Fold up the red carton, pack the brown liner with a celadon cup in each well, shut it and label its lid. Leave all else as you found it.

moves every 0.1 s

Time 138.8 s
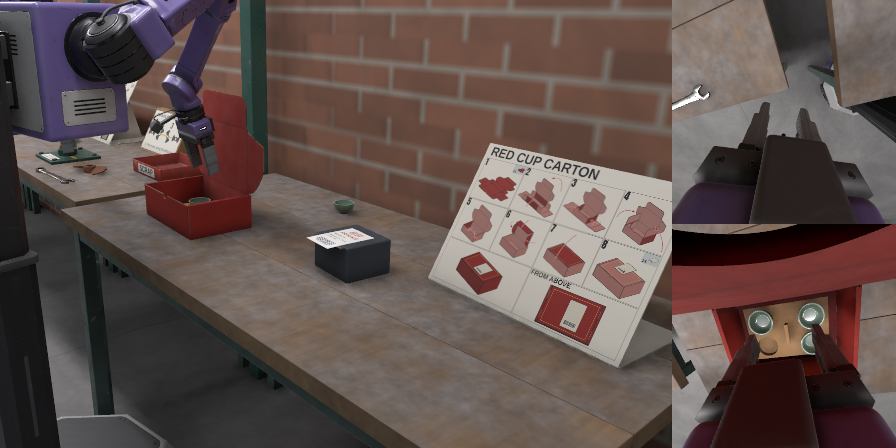C518 R417598649517597518563504423076e443482595 L312598704510599510522507403040e307463674

R532497439503498507500
R532498440504498507500
R533498441504498508500
R536499443504498508500
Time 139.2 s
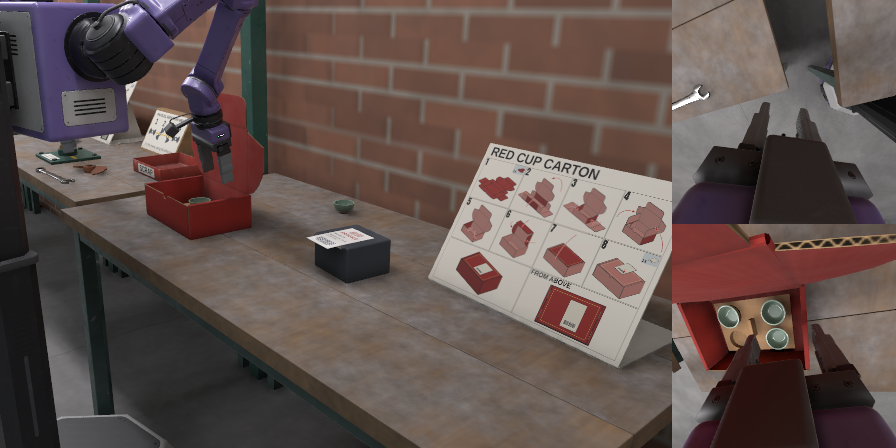C518 R430597626507597525565514425076e454477575 L312598704510599510522507403040e307463674

R538499445504498507500
R542500448504497506500
R544500452504497504500
R547501458502498503500e485481470
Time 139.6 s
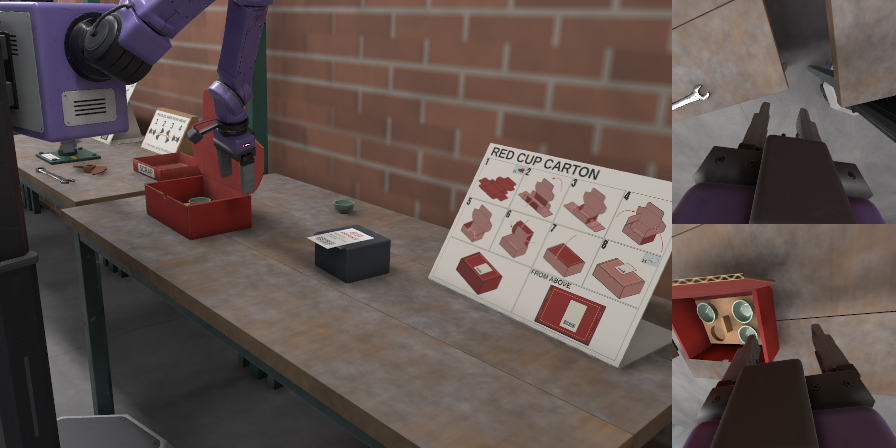C518 R444597609499595530566523429076e458474550 L312598703510599510522508403040e307463674

R549501463502499501500e486484480
R557502472501499498500e498502468
R563503481501498496500e510523450
R566506494500497496500e518536453
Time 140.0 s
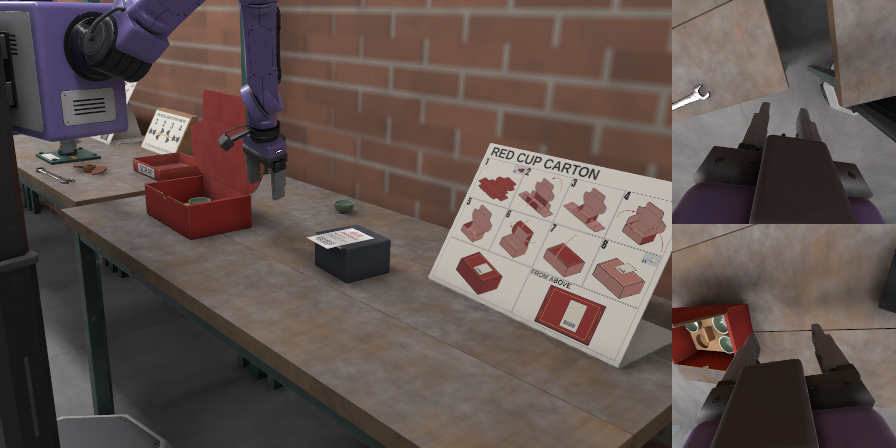C518 R463597600500595532568524431076e457474538 L312598704510599510522507403040e307463674

R566508507500497496500e520537474
R563509523500497495500e522532502
R558508537499498493500
R551508547499498492500
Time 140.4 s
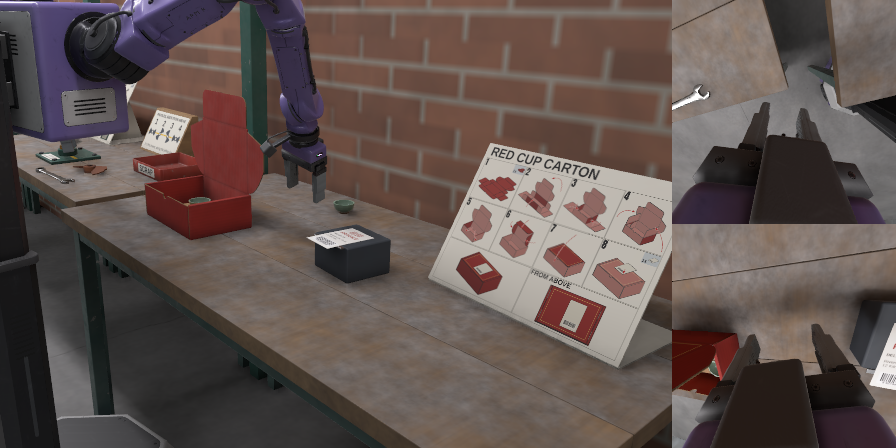C518 R484600608504595532572520433076e464486534 L312598703509599510522508403040e307463674

R546508553499498492500
R539509556499498492500e512518555
R534510560499497491500e507516561
R526511564500497491500e502516564
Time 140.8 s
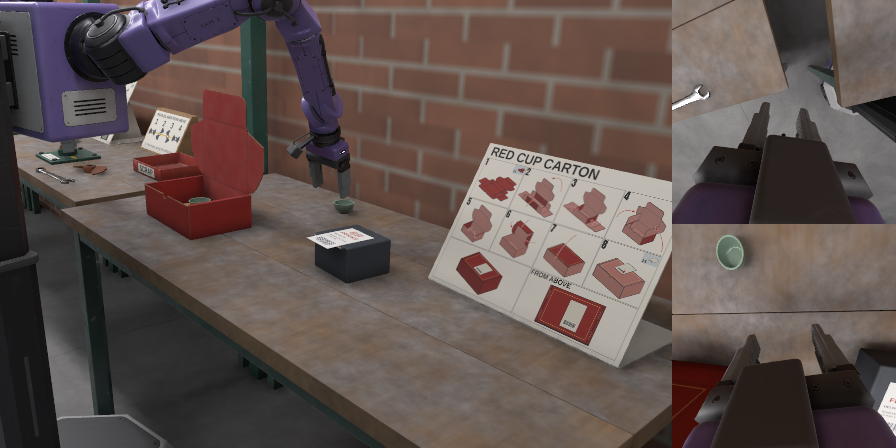C518 R498604626511595530575511435076e469493551 L312598703509599510522508403040e307463674

R519511567500497491500e498519564
R514511569500497492500e495524561
R511511569500497493500e491527559
R509511566500498494500e489532555
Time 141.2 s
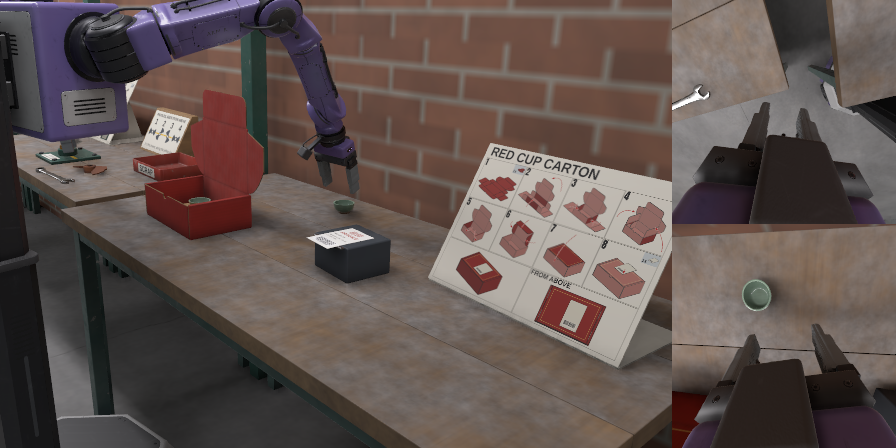C518 R503608649518594529578504438076e468501572 L312598703509599510522508403040e307463674

R508511561500498494500
R506509552
R505507542501498497500
R503504528501499498500
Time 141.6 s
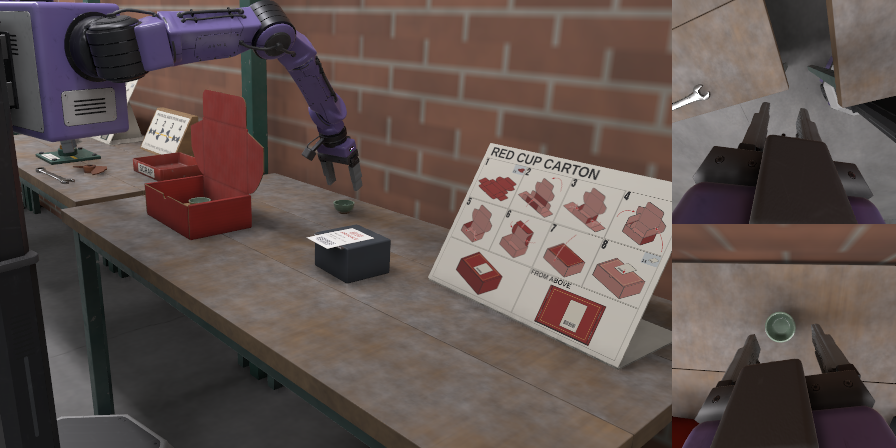C518 R506611666522593529579501439076e464512586 L312598704509599510522508403040e307463674

R501502515
hold
hold
hold
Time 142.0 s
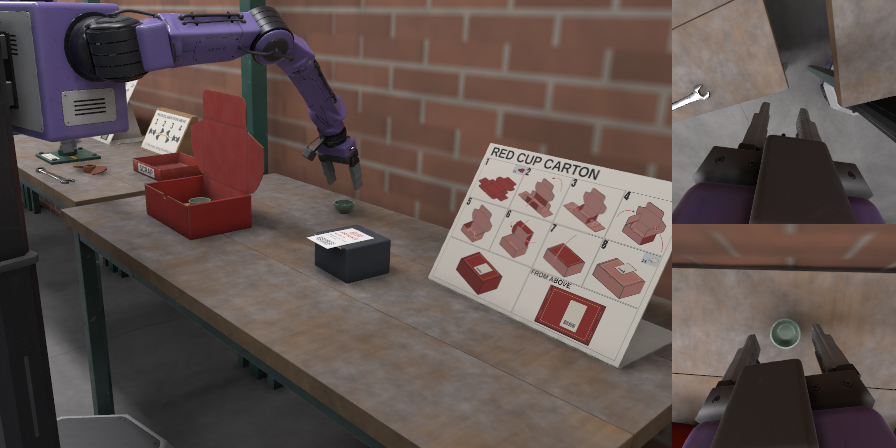C518 R506611669523593530580500439076e462514589 L312598703509599510522508403040e307463674

hold
hold
R499512500499503501500
R499524500498507501500
R498533500498510502500
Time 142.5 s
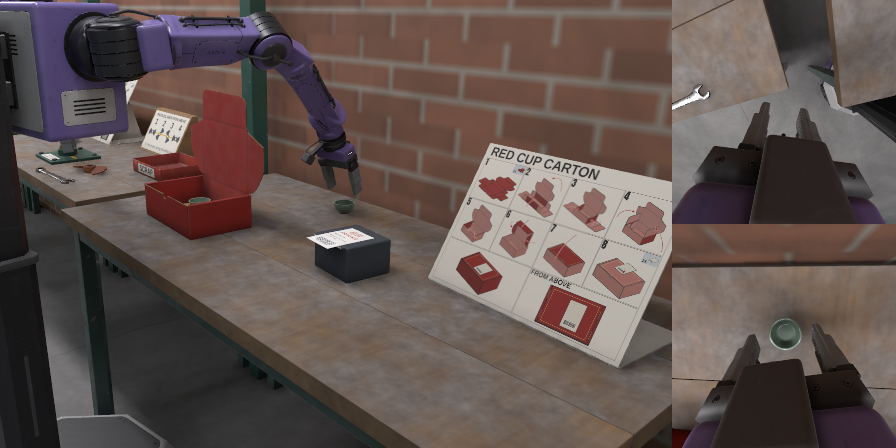C518 R505614669523593528578500437076e462517590 L312598703509599510522508403040e307463674

R498532501498510502500
R498527501498509502500
R498521500498507501500
R499513500
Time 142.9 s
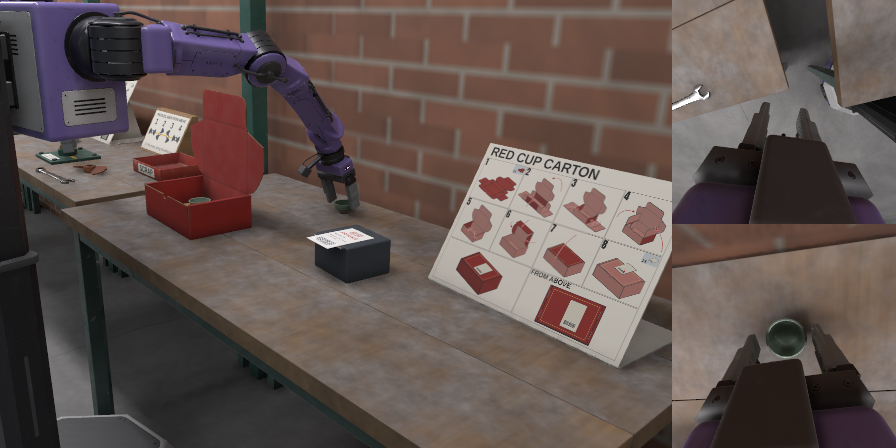C518 R505625669524594523570500428076e458526595 L312598703509599510522508403040e307463674

R500507499
hold
hold
hold
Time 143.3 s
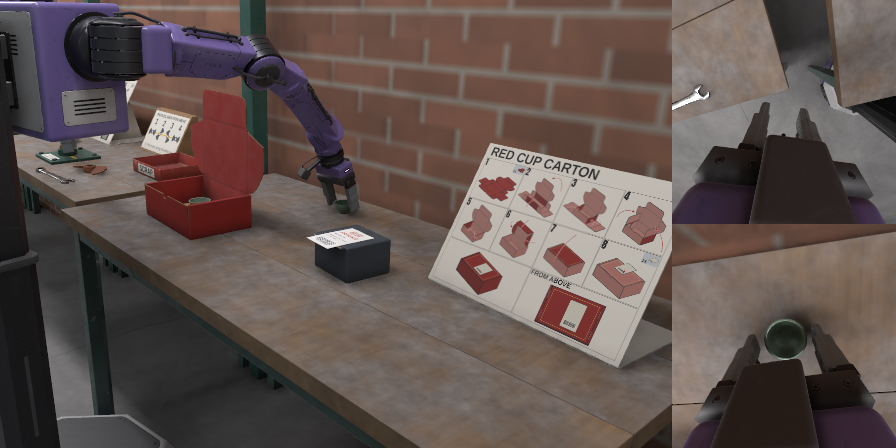C518 R505626669524594523569500428076e458528595 L312598703509599510522508403040e307463674

R500500500500500500475
hold
R500501500
R500501500
hold
R500501500500500500494
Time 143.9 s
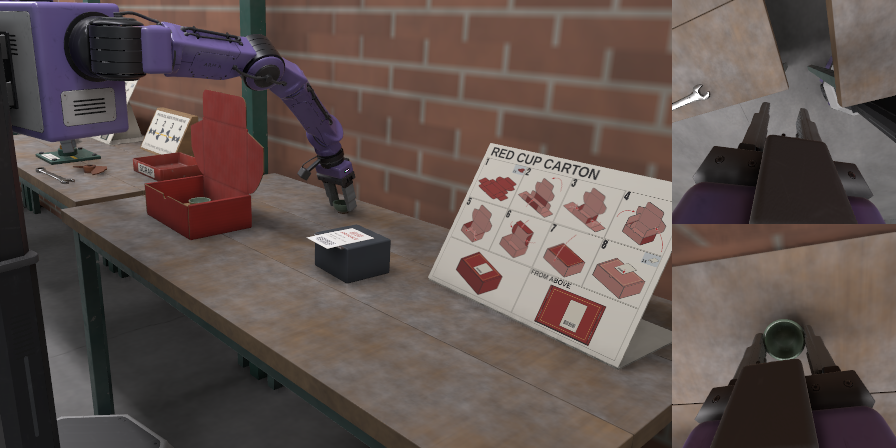C518 R505626669524594523569500428055e458528595 L312598703509599510522508403040e307463674

R500491499
R499474497
R498461487500501501500e511453488
R494458470499502501500
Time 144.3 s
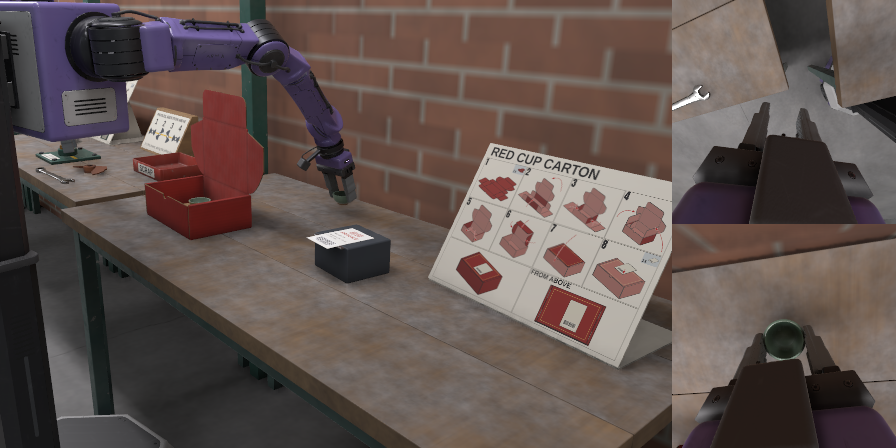C518 R505618667524594523569500428055e460521593 L312598704509599510522508403040e307463674

R491466452499503502500
R488476440498504502500
R487484436498504502500
R486488435498504502500
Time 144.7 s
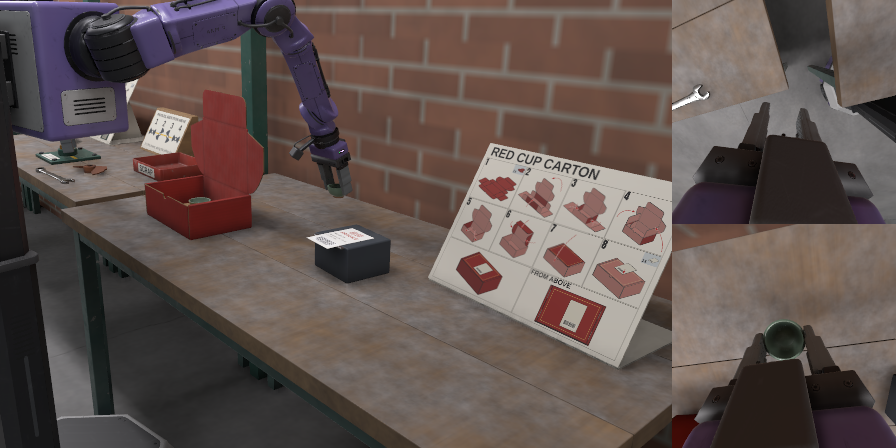C518 R501610647524595521566500425055e464501582 L312598703509599510522508403040e307463674

R484488436498504502500e499459467
R481488436498505503500e494460470
R476487437498504503500e490461473
R472488439497503503500e488464474
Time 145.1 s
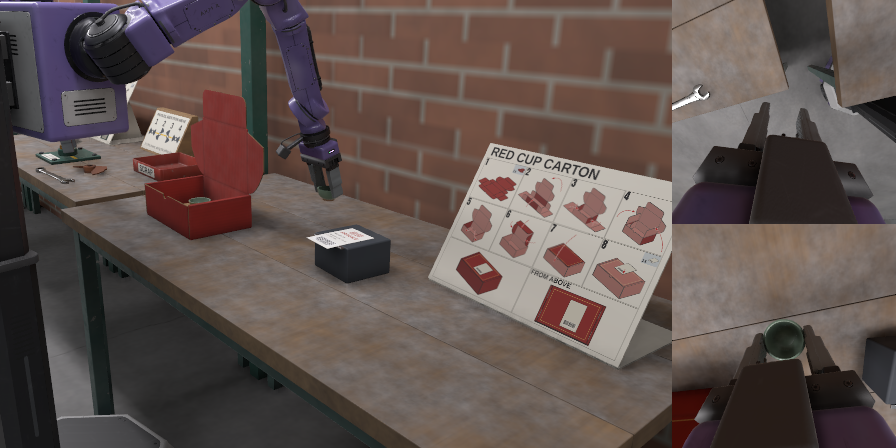C518 R495606628522596519562501422055e462487571 L312598703509599510522508403040e307463674

R467488442497502503500e485465476
R462489445496501503500e482467481
R456489450496500504500e478467488
R450490456496500504500e474468496
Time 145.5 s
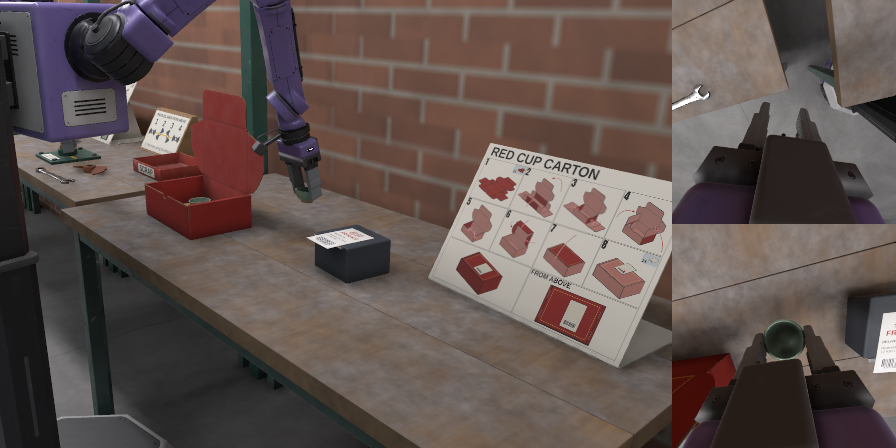C518 R483602609519597515561500421055e456475565 L312598703509599510522508403040e307463674

R444490467497500504500
R439492480e470475513
R436493495
R436496510
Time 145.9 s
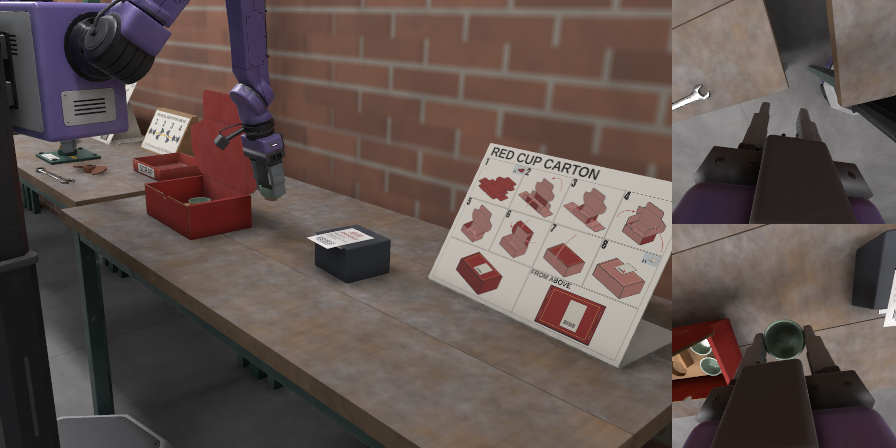C518 R460598601516598513561500421055e447466567 L312598703509599510522508403040e307463674

R439497522
R443498531
R445498536501500500500
R446498540501500499500
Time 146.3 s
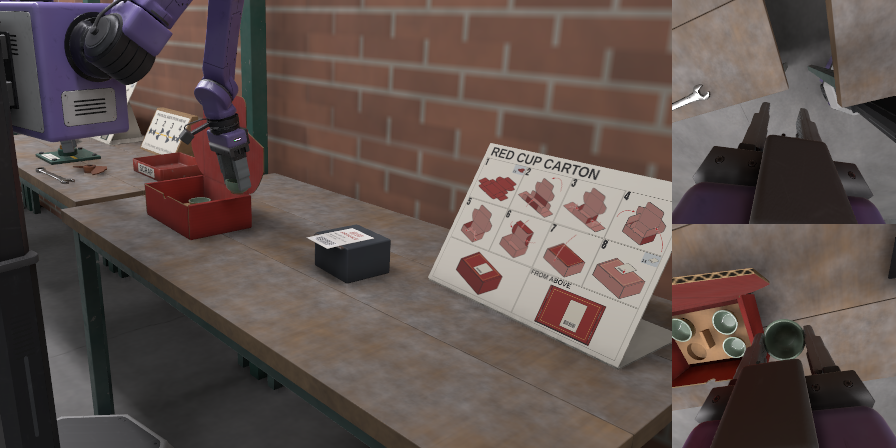C518 R441598612517598513561500421055e445467573 L312598703509599510522508403040e307463674

R448499542502500498500
R450499543502499497500
R452499545503499497500
R452499546503499497500
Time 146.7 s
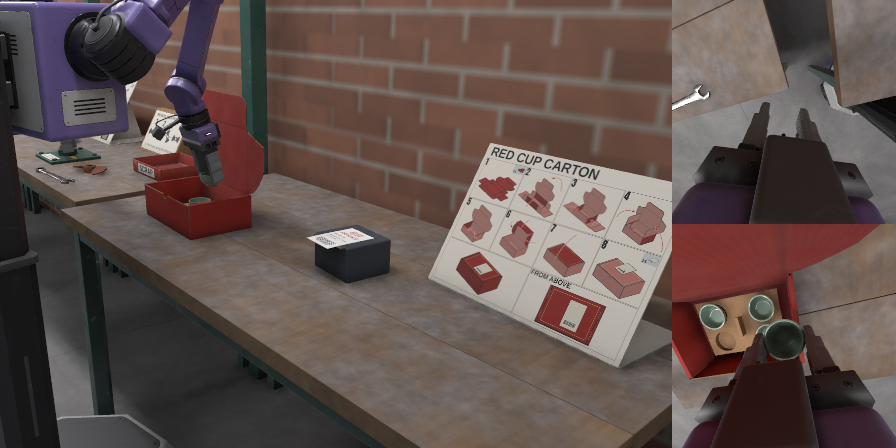C518 R424597627521597515561499421055e438469587 L312598703509599510522508403040e307463674

R452499547503500498500
R452500547503500498500
R455500546503500498500
R458500542503500497500
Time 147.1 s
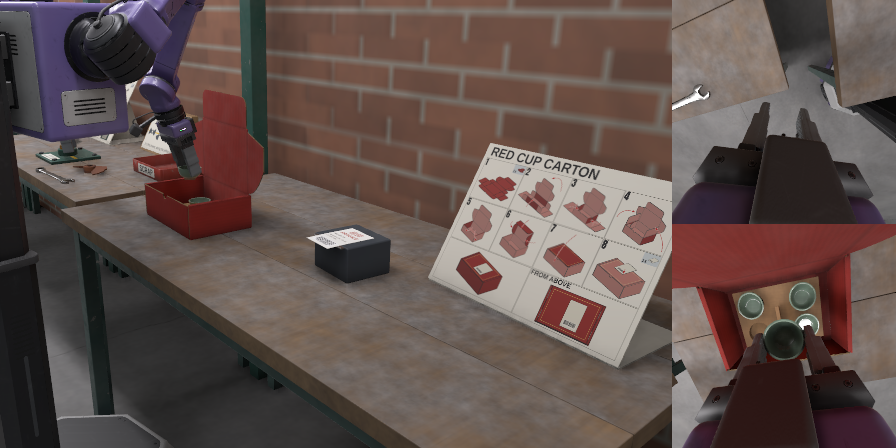C518 R408597643524596517561499421055e429474599 L312598703509599510522508403040e307463674

R464499536503500498500
R471499529502499498500
R480499520502499499500
R489500511
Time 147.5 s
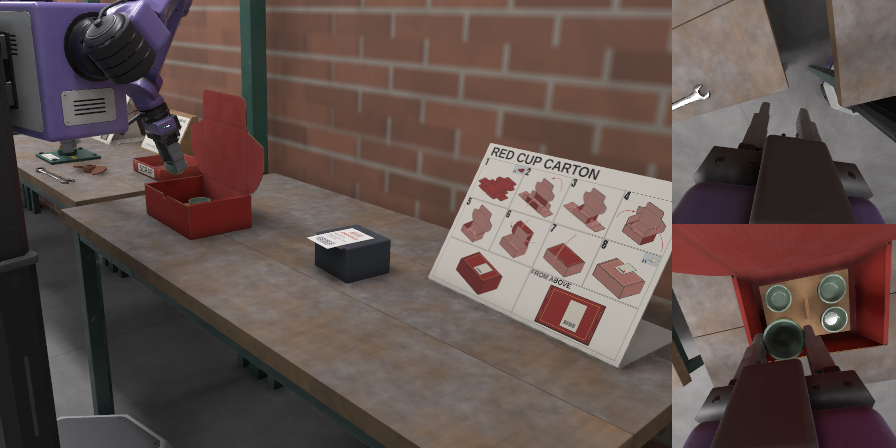C518 R399597652526595519561499421055e422479606 L312598704509599510522508403040e307463674

hold
hold
hold
hold
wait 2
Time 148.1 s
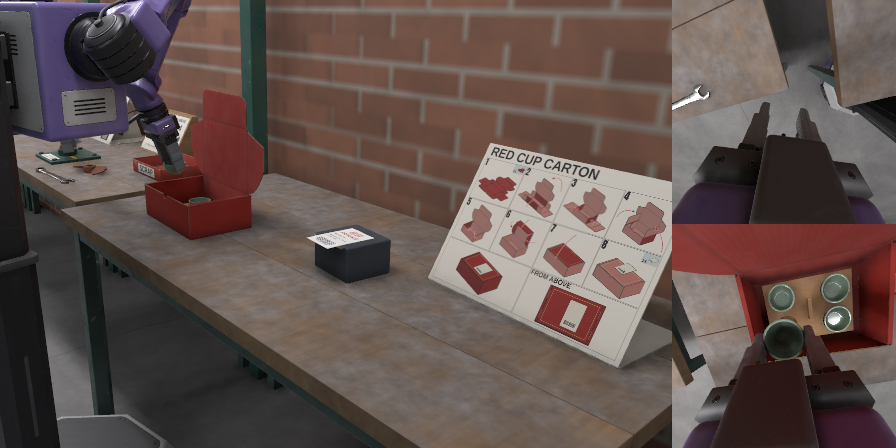C518 R398597653526594520561500421055e421479606 L312598703509599510522508403040e307463674

R500514500e509516507
R500529500e515531514
R500543499e519546519
R500547500e517549518
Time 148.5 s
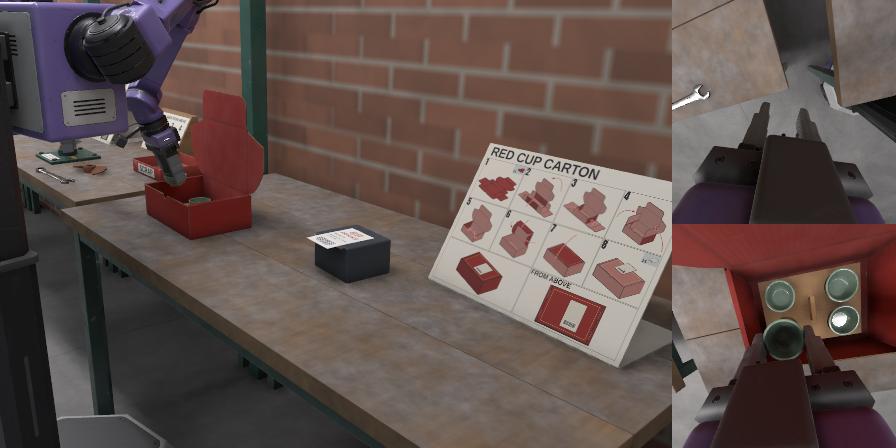C518 R398607653526595520561500421055e425487610 L312598703510599510522508403040e307463674

R499546500e517551515
R499543500e512547512
R499535499e512540507
R500527499e509532504
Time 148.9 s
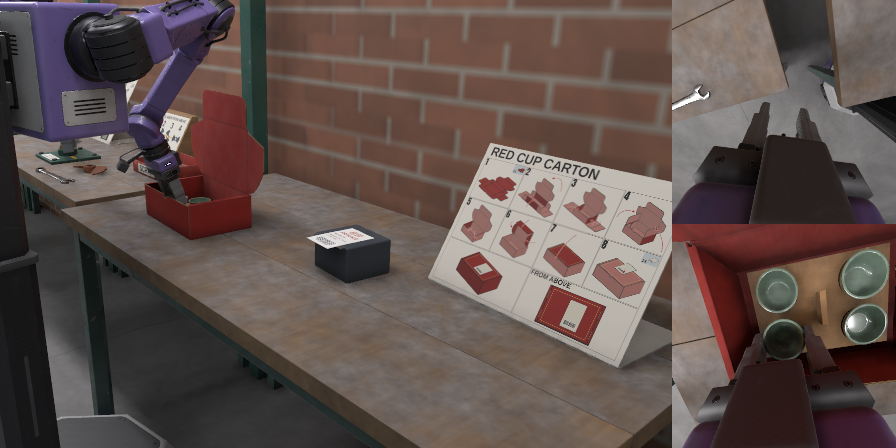C518 R397621653526594520561500421055e429504615 L312598703509599510522508403040e307463674

R500516499e508521501
R500509500500500500510e502510501
R499503501500500500508e499504501
R499503502
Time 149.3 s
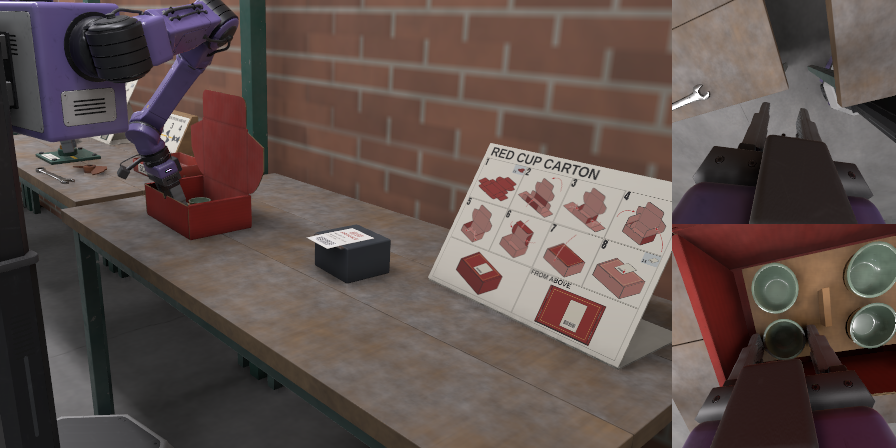C518 R397624653526594520561500421063e431509615 L312598703509599510522508403040e307463674

hold
R499499502
R499485502
R499466501 L501500501500501500500
R500448500 L508496502500504501500
